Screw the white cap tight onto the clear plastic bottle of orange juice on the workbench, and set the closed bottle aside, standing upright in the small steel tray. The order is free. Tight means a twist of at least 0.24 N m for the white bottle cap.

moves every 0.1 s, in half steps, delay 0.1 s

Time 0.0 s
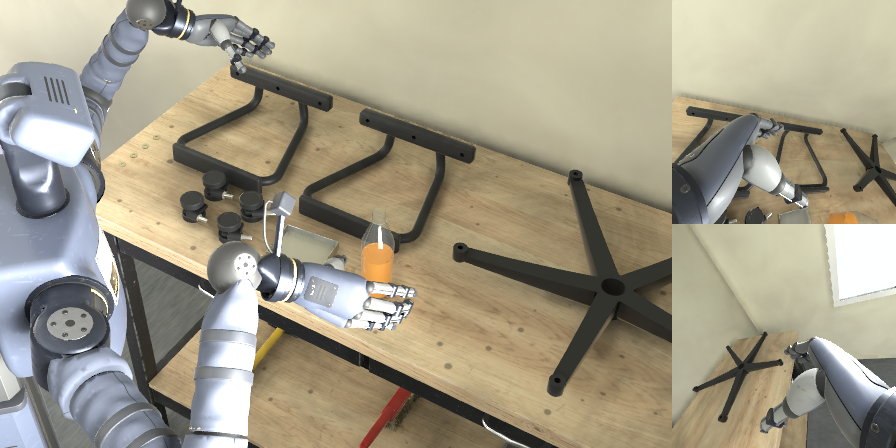C542 R516734482549554568580503440096t515488623i521606624m504606625r487607622l472604602e459752398 L463738635574554460462484409096t515512623i521394624m504394625r487393622l472396602e373774651

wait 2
Li501500500r500511501l500502501
Li502500500m501500500r500542494l502524507
Li502500500m502500500r502563467l506554496
Lr503550448l507561468
Lr502523457l505538455
Ll501511465
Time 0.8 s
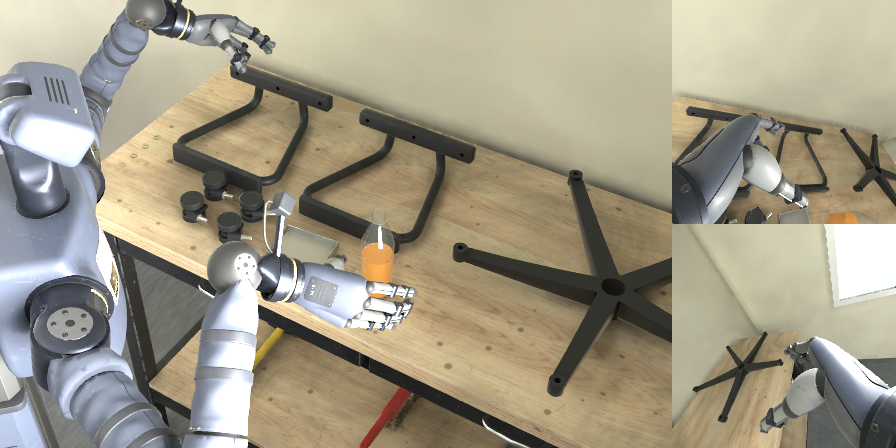C542 R516734482549554568580503440096t515488623i521606624m504606625r487607622l472604602e459752398 L463738635574554460462484409096t515512623i523395624m506394625r489457590l477451597e373774651

Ll500500486
Lr500500498l500498495
Lr500500498l500499497e508508499
Lr500500498e527518498
Lr500500498l501500499e539524495
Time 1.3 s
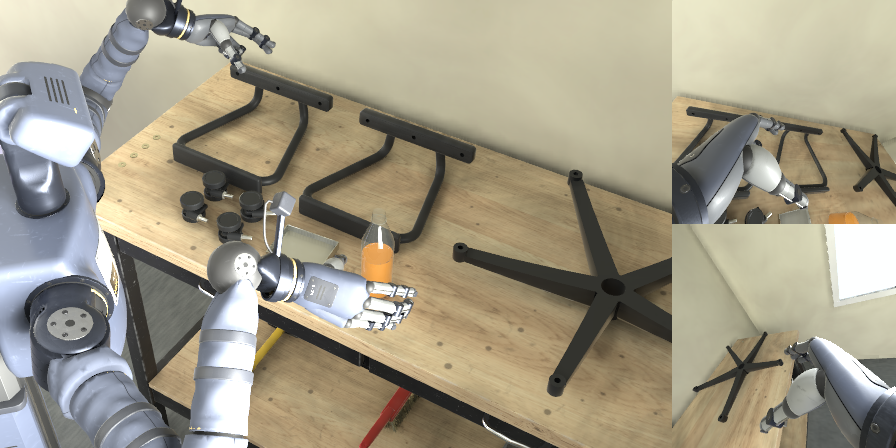C542 R515734482549554568580503440096t515488623i521606624m504606625r487607622l472604602e459752398 L463738635574554460462484409096t515512623i523394624m506394625r490461569l478461561e374774651

Ll501500499e545526493
Lr500500498e550526491
Lr500499499e554526489
Lr500499499e555524487
Le559524485
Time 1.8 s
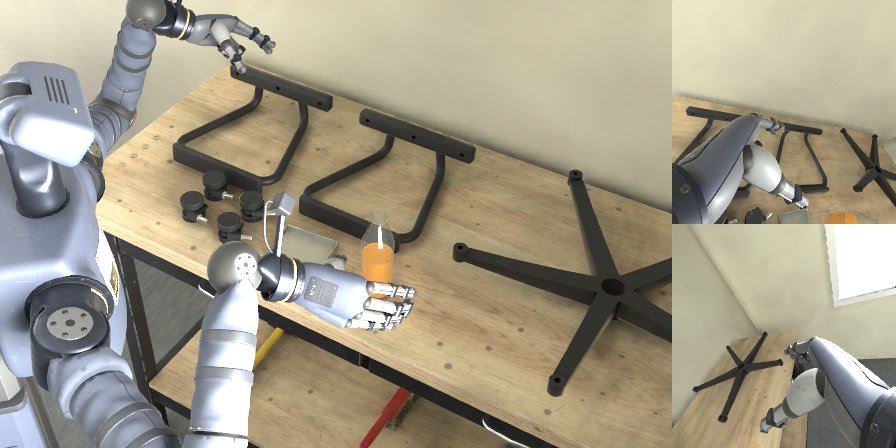C542 R516734482549554568580503440096t515488623i521606624m504606625r487607622l472604602e459752398 L463738635574554460462484409096t515512623i523394624m506394625r490460567l479461560e387782649

R501502502 L501502497t500497501i500506501m500503500e556520484
R505514513502494499500 L509514479504502505500t500489501i500515501m500512500e516502496
R509528527504484499500 L518528458511506511500t500488501i501514501m500512500e467478513
R512544540504476499500 L525542438516510517500t500488500i501511500m500512500e434448529
R516554552504472499500 L531552421520512522500t500489500i500504500m500512500e425406539
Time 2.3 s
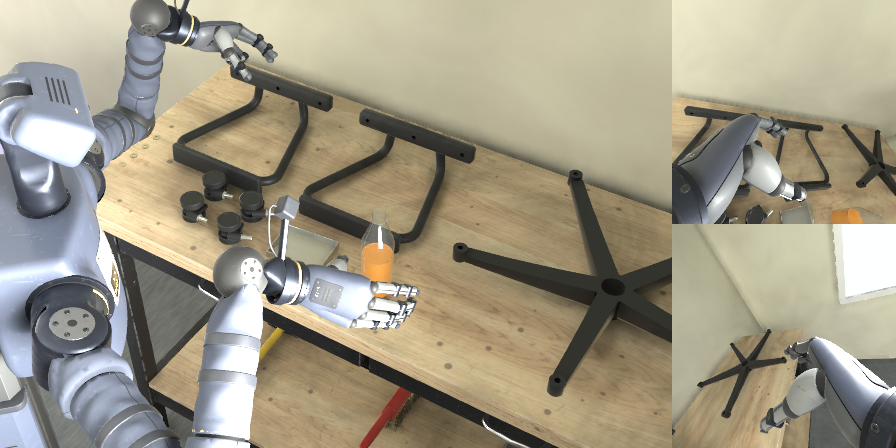C542 R517737485545553572583503445096t515488623i521606624m504606625r487607622l472604602e459754398 L465742631571559460460486409082t515503625i523408626m506404625r490460566l479461560e393783648

R518552549506474500500 L532552425517512521500t500494500i500504500m500505500e448394532
R516546541506478500500 L526546440513510516500t500494500i500504500m500505500e490428517
R514540535504482499500 L523540450512508514500t500496500i500502500m500501500e542474503
R513540538504482499500 L523538450512508514500t500498500i500501500m500502500
R518550551506474498500 L531550432516510519500t500495500i500502500m500503500r500500499
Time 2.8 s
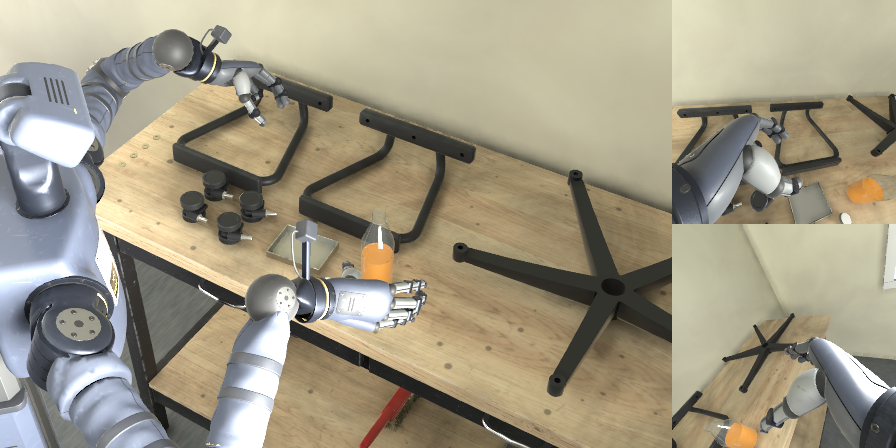C542 R520750498528549582594504465096t515488623i521606624m504606625r487607622l472604602e458761398 L472756613555576465454493412062t515491624i524415626m506414625r490460566l479461560e387765654

R523566564506466498500 L540564411520514524500t499500500i500501500m500501500
R526572565506466500500 L543566403521514526500t500501500e633508455
R523570564506468500500 L541564408521512526500e606470464
R519570568507468497500 L537564410523514525500e597448461
R517574575507466497500 L538570407523516525500e597448451
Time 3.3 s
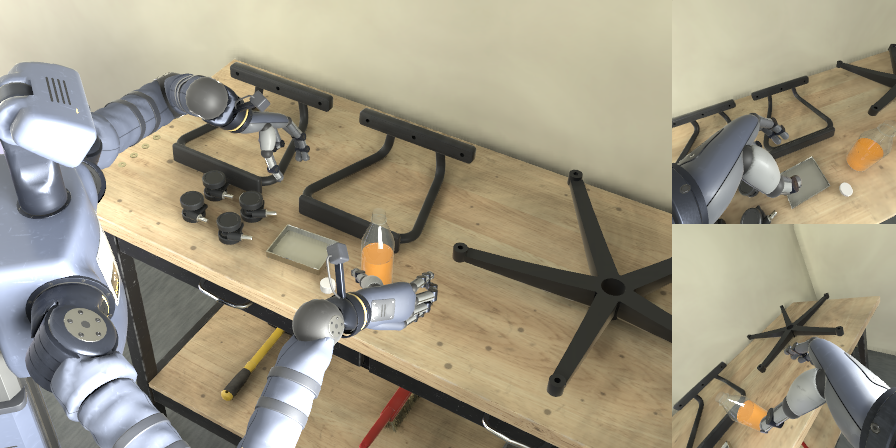C542 R525767514503545589600504494096t515488623i521606624m504606625r487607622l472604602e463771405 L481773590533591475445498416059t515490624i524416626m506416625r490460566l479461560e420767645

R519580579506466500500 L545578409522514528500e600450432
R519582581506468500500 L555584411523514530500e594450423
R515578576506472498500e531536567 L555586428521514526500e578448426
R509570570506476498500e523546568 L549584450519512520500e558454436
R503556557504480499500 L533574474512508514500e537472453
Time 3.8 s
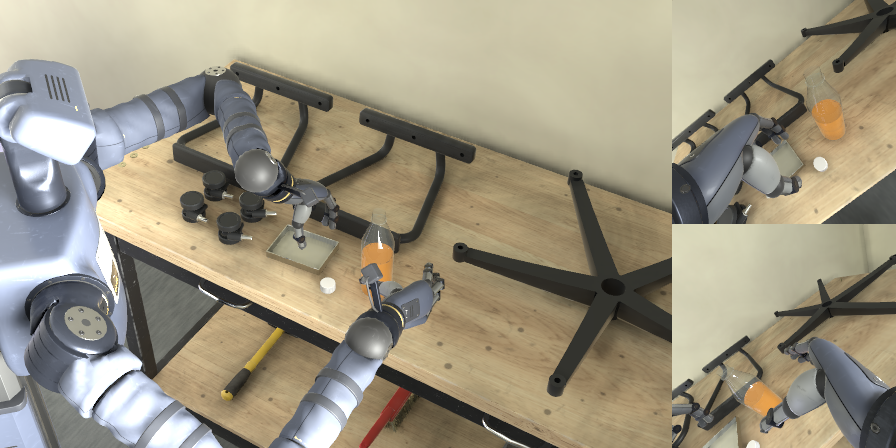C542 R529786534478539589597502523096t515488623i521606624m504606625r487607622l472604602e472781421 L492792568509599492435500424060t515491624i524416626m506415625r490460566l479461560e446752626

R504538542502486499500e506518530 L516558491e515490479
R502524525500492500500e504520531 L503542501
R502506510e499516518 L498522501
Re500504504 L497508499
L499502498
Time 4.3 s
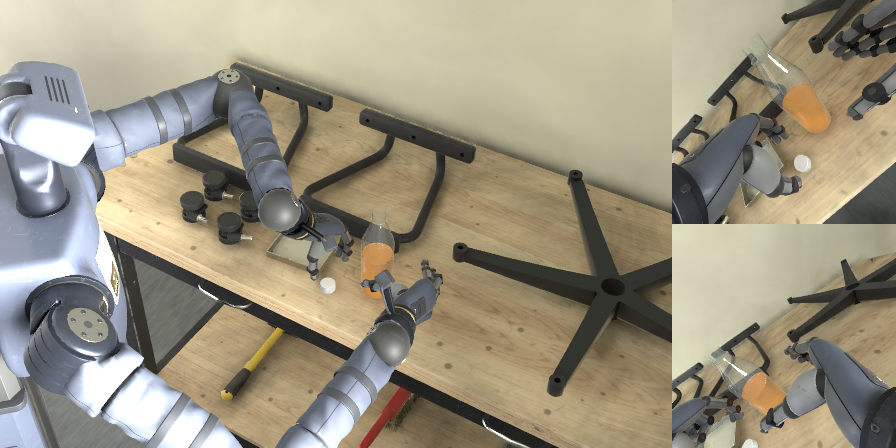C542 R530798546466537586593501537096t515488623i521606624m504606625r487607622l472604602e474789432 L498809564500600500432500427060t515491624i524416626m506415625r490460566l479461560e451750619

hold
hold
L498504501t500499500m501501500
L498520501t500495500i500504500m501505500
L499538498m500505500
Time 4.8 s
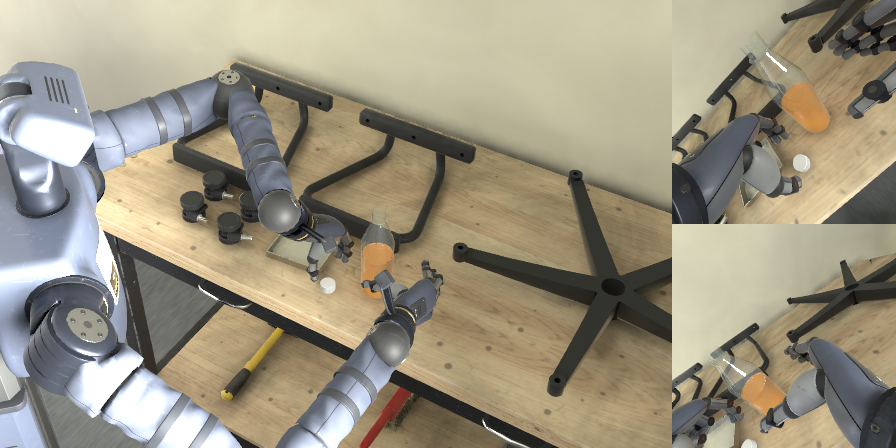C542 R530798545466538586593500536096t515488623i521606624m504606625r487607622l472604602e474788432 L498809564500600500432500427060t515491624i524416626m506416625r490460566l479461560e451750619

L501542497t500495500i500505500m500505500
L500536500t500496500i500505500m500505500
L498528501t500496500i500505500m500505500
L497524499t500496500i500506500m500505500
L500514500t500496500i500506500m500505500
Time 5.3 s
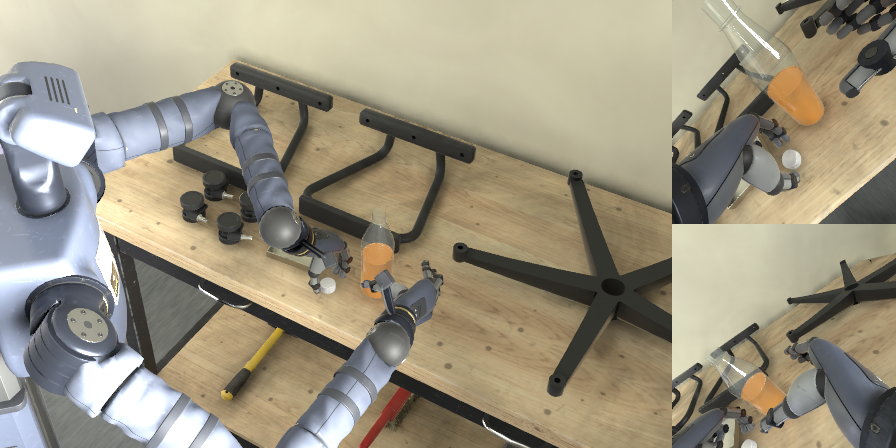C542 R530798545466538586593500536096t515488623i521606624m504606625r487607622l472604602e474788432 L498819564500600500432500427045t515484624i524423626m506424625r490460566l479461560e451756619

L500504500t500496500i500506500m500505500
Lt500496500i500506500m500505500
Lt500496500i500506500m500505500
Lt500496500i500506500m500505500
Lt500495500i500506500m500505500
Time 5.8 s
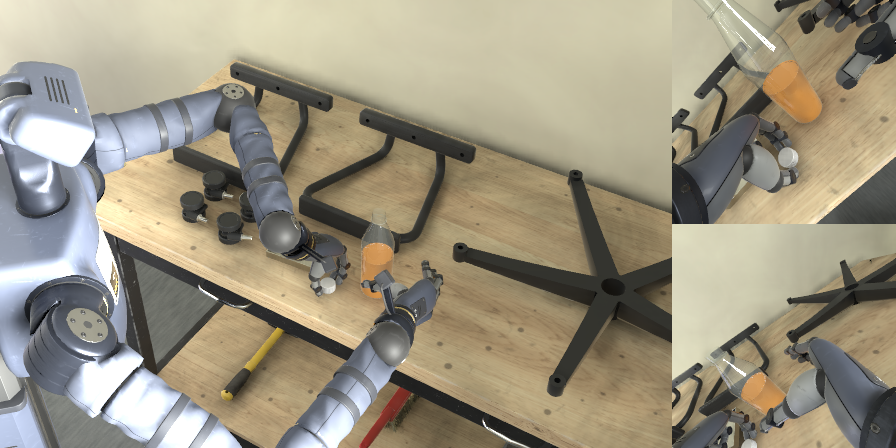C542 R530798545466538586593500536096t515488623i521606624m504606625r487607622l472604602e474788432 L498821563500600500432500427032t515479624i524432626m506431625r490460566l479461560e451757618

Lt499495500i500506500m500505500
Lt499500500i500501500m500505500
Lt500492498i499505498m500503498
Lt502478493i498511496m499509495r500500498l500500498
Lt504465487i497516494m499514493r500500497
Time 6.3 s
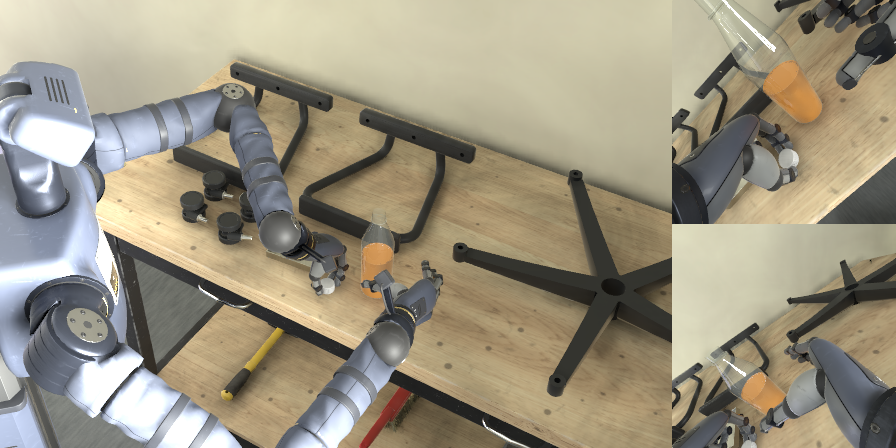C542 R530798545466538586593500536096t515488623i521606624m504606625r487607622l472604602e474788432 L498821563500600500432500427024t515476625i524438626m506437626r490460566l479461560e451757618

Lt505463485i497518493m499516493r500500497l501500497
L500500500i497519493r500500497
Lr500500497l501499498
R498502505t500504501i500496501m500496500r500496500l500497502 L500498500m500517492r500500497l500500498
R491508521m500495500r500495500 L498482501500496500500r500500497l500500498
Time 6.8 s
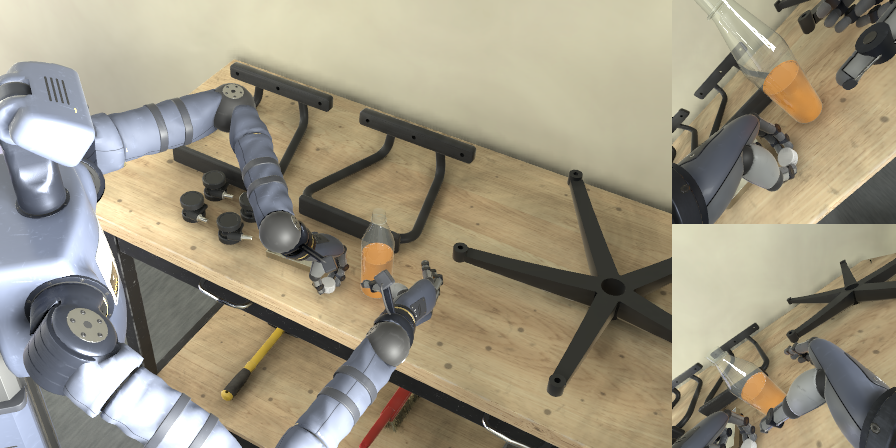C542 R530798545466538586593500536096t515488623i521606624m504606625r487607622l472604602e474788432 L498821563500600500432500427020t515473624i524438626m506437625r490460562l479460556e451757619

R483514539i500494501m500495500r500495500l500497502 L498462505500490500500e502478499
R477516555t500507500i500494500m500495500r500495500l500496502 L494446513500482500500i496519492r500499497l500499498e503460501
R473514562i500495500m500495500r500495500 L489436522500474500500
R476508557t500505500i500496500m500495500r500495500l500497501 L485432527501470502500e496428501
R483502543t500506500i500495500m500495500r500495500 L485430532501466502500r500499499l500499498e493404499
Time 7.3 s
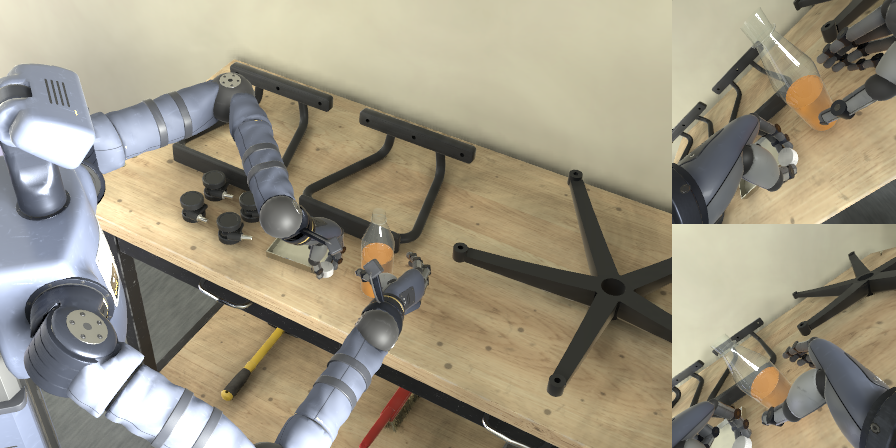C542 R525802557466537586593501537086t515497624i521596625m504598625r488598622l472599605e477790438 L497810566500600500442500418020t515473624i524438626m507437625r490460558l478459553e451750619

R491502521t500506500m500495500r500495500 L484430535500464500500e487410499
R497502503500500500500t500506500i500496500m500495500r500495500l501494503 L481430533500464500500e480418499
Rt500506500i500495500m500495500r500495500l501486504 L484430535501464502500r499498499e476420499
Rt500506500i500495500m500495500r500495500 L484430535501464502500e474424495
Rt500505500i500495500m500495500r500495500l500493501 L484430535500462500500e469424493
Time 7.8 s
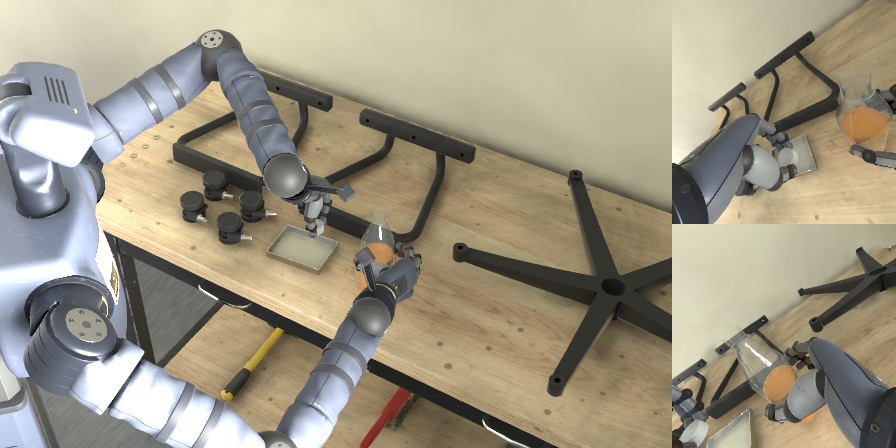C542 R523802563466537586593500537070t515505624i521590625m504591625r488591622l473591608e477790442 L492791576500600500473500404020t515473624i524438626m507437625r490458556l478458551e447726619

Rt500500501i500495500m500495500r500495500l500497500 L481430533500460500500e468426489
Rt500499500i500495500m500495500r500495500l500497500 L483430533501460502500e466428486
Ri500495500m500495500r500495500l500496500 L485432532501458502500e467432481
Rt500499500i500495500m500495500r500495500l500497500 L486436529501456502500e469438476
Ri500495500m500495500r500495500l500497500 L487442527501458502500e471444471
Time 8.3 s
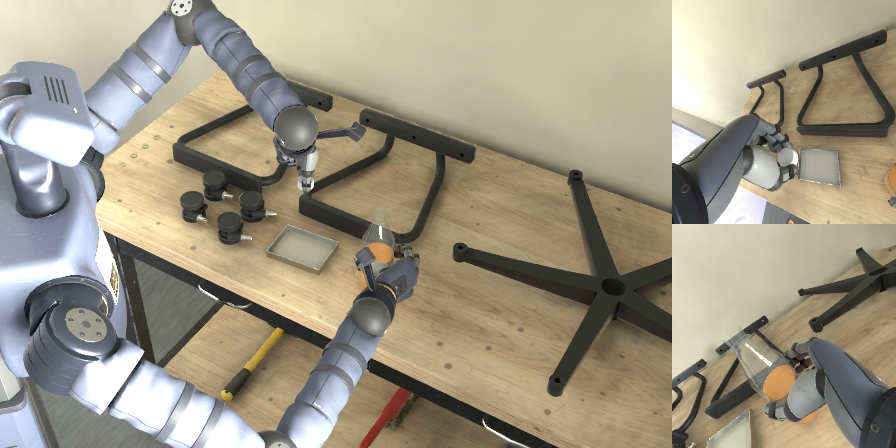C542 R523802562466537586593500537062t515506625i521582625m504584625r488584622l473581610e477790442 L488773584500600499507499400020t515473624i524438626m507437625r490457556l478458551e437706616

Ri501500500m500495500r500495500l500497500 L491454521502466499500e476454473
Ri500501500m500495500r500495500l500497500 L494468513502474499500e484468476
Rt500503500i500498500m500499500r500496500 L496484506500486500500e492482486
Rt500511500i499494500m500499500 L499496503
Rt501519499i500490499m500497499
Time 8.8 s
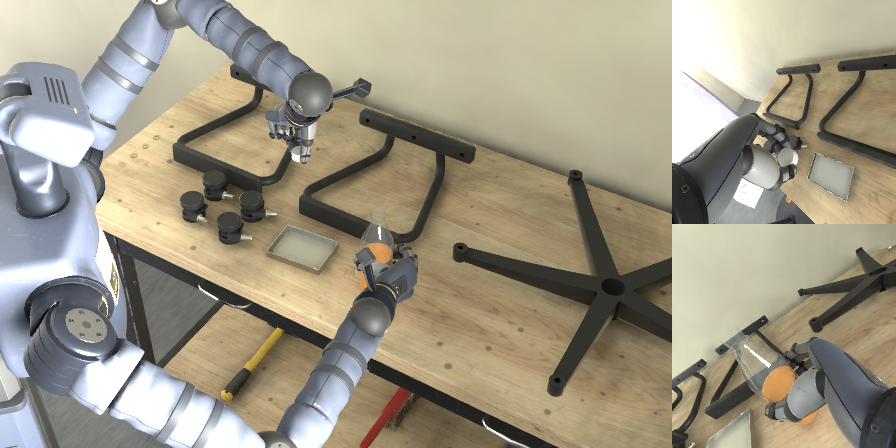C542 R523802562466537586593500537059t515505625i521580626m504578626r488576622l473576610e477790442 L485760590500600500539500408020t515473624i524438626m507437625r490457556l478458551e432695610

Rt501520499i500491499m500496499
R499496503t501521498i500489498m500493498r500497499l500499500
R490476508500498500500t500520498i500488498l500497500 L498500501496500500500
R477458518500494500500m500493499 L497498503490500497500
R452464536502490499500 L496498506487500494500
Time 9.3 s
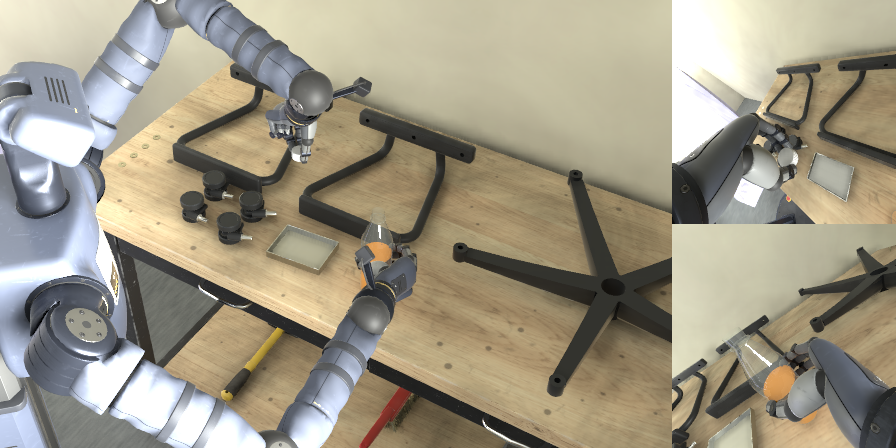C542 R522801563465538586593501537053t515509625i521577625m504577625r487576621l473575610e478789442 L485760590500600499539499408020t515473624i524438626m507437625r490457556l478458551e431695611

R425480554502488499500 L494498507484500493500
R412494561500486500500 L496498506484500493500
R413496563500486500500 L498500505484500493500
R415498562500486500500 L498500505487500494500
R418500559500486500500 L497502503492500497500
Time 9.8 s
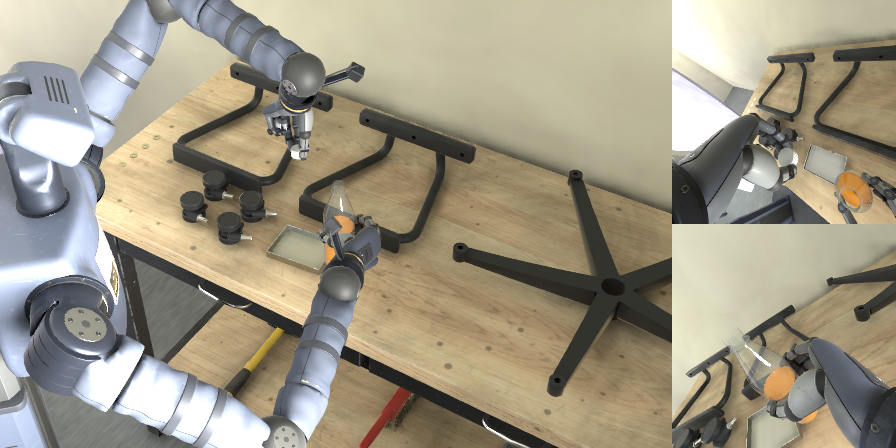C542 R502796577456537582588500548052t514509625i521577625m504576625r487576621l473573610e479791450 L485760591506599485538483409020t515473624i524438626m507437625r490457556l478458551e426697619

R431510549500490500500 L498516501
R450522535500492500500 L499532498
R474528517 L500538500498500501500
R494526502t503519498i499489498 L500534500
R499514498 L500522500
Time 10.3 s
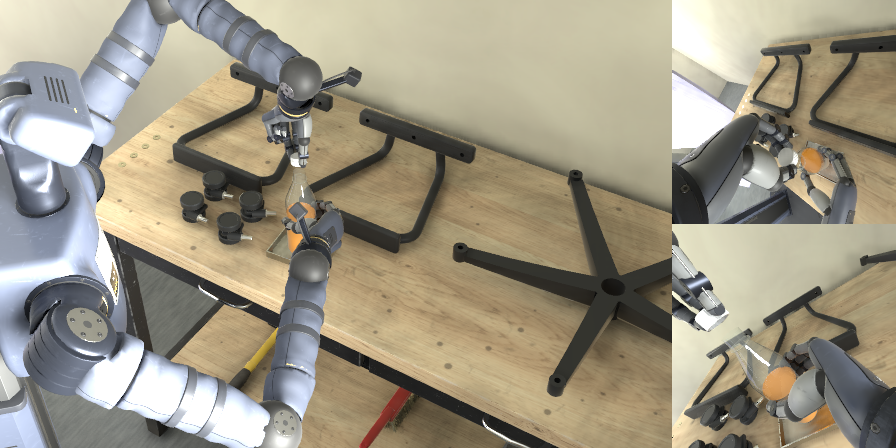C542 R486800589449538577583500555052t514509625i521577625m504576625r487576621l473573610e477796460 L485766591507598480538479410020t515473624i524438626m507437625r490457556l478458551e426700622

L499510498
hold
hold
L500500500
hold
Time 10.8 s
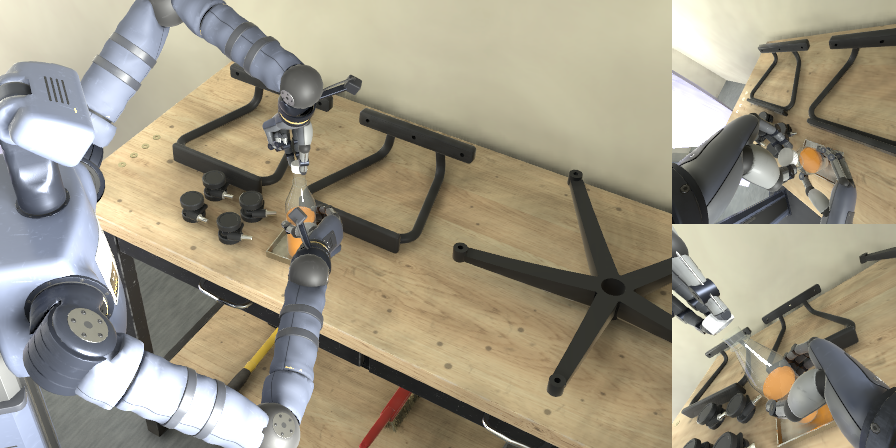C542 R486802589449537577583500555052t515510625i521577625m504576625r487575621l473573610e476797460 L485769591507598480538479410020t515473624i524438626m507437625r490457556l478458551e427701622

hold
L497504499
L497508499
L497510499
Rt500518498 L497510499
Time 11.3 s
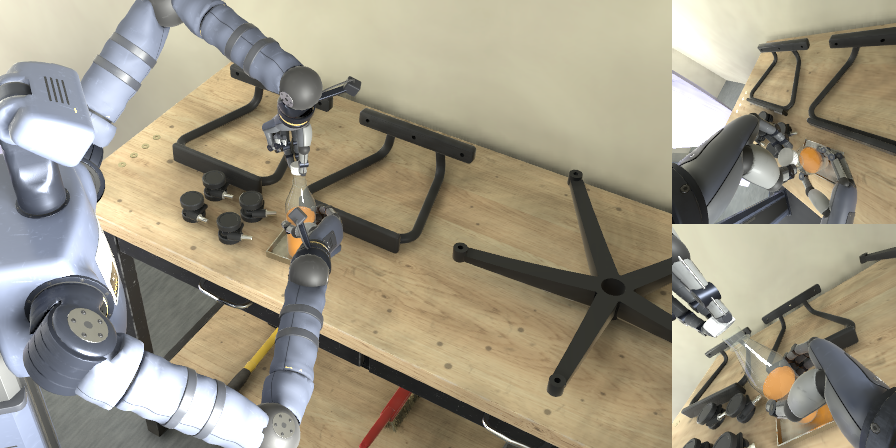C542 R486802589449537577583500555052t516510625i521577625m504576625r488575621l473573610e476797460 L484770591507598480538479410020t515473624i524438626m507437625r490457556l478458551e427701622

L501506497
L502502495
L501500491507500501500e509490479
L501500491515500505500
L502500495518500508500
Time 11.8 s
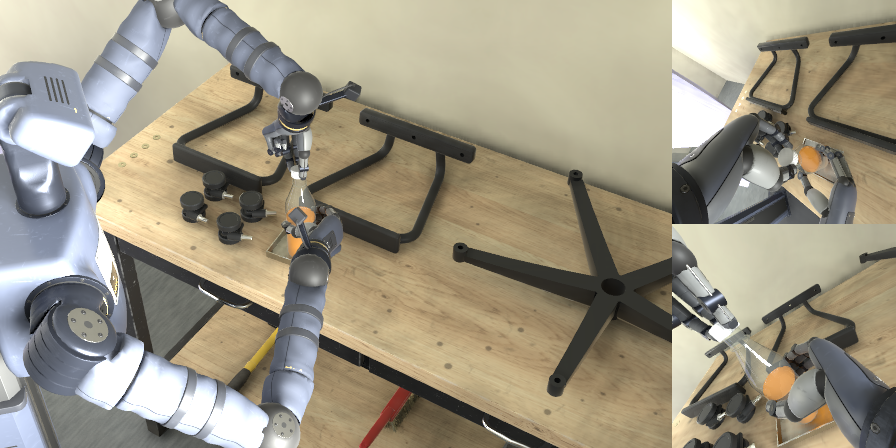C542 R486802589449537577583500555052t515509624i521576625m504576625r488575621l473573610e476797460 L484772590507598482538481410020t515473624i524438626m507437625r490457556l478458551e429701621

L507502497518500508500
L506504498517500506500
L499506498515500505500t506464485
L497508499510500503500
L498510501
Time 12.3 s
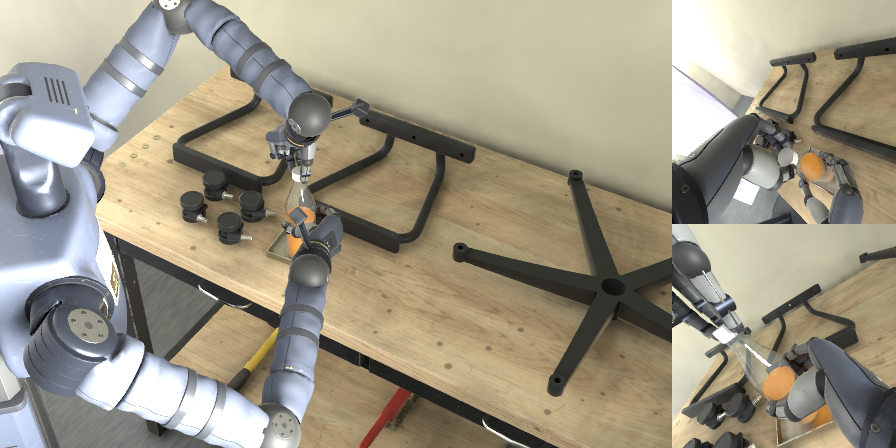C542 R486802589449537577583500555052t515509624i521576625m504576625r488575621l473573610e476797460 L485772590501600499539498408020t516473624i524438626m507437625r490457556l478458551e435699612

L499508503
L501504502
hold
hold
L500504500498524501500
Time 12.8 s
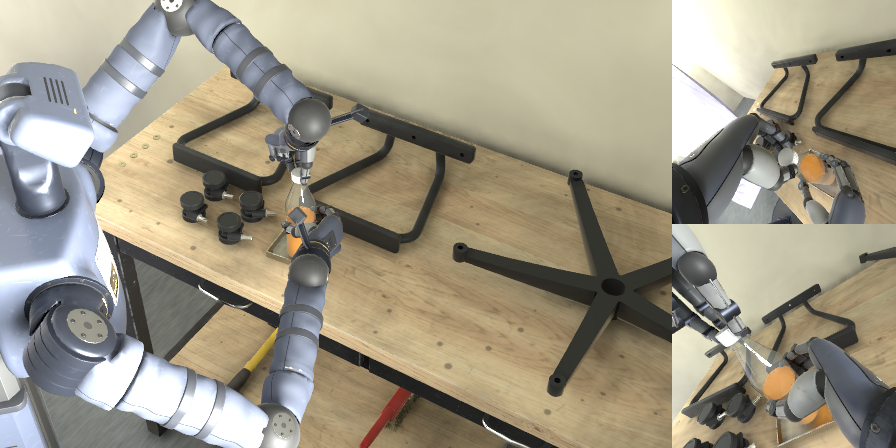C542 R486802589449537577583500555052t516509624i521577625m504576625r488575621l473573610e476797460 L485773590501600500539500408020t517473624i523438625m507437625r490457556l478458551e435700612

L501504502498550501500
L501504502500576500500e469492530
L501506502500596500500t502464485m498515493
L500506500500604500500
Rt499518498m500493498r500498500 L500504500500606500500e436520571
